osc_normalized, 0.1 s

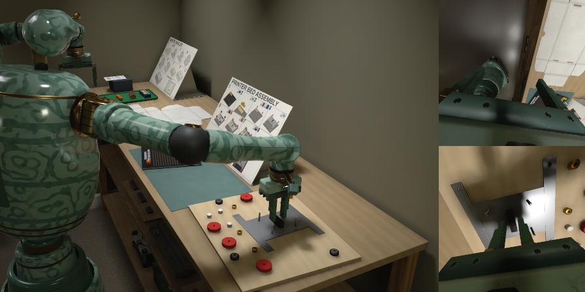R 308 -676 41, 0 1 -100, -86 52 0, 26. L 463 285 239, 0 0 -100, 78 -62 0, 110. Base. Camera -659 -1074 720, 78 48 -41, 53 -85 1

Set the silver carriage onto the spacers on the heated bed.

[0.002, 0.000, -0.026, 0.000, 0.000, 0.000, 0.54, 0.000, 0.000, 0.000, 0.000, 0.000, 0.000, -1.00, 0.000, 0.000, 0.000]
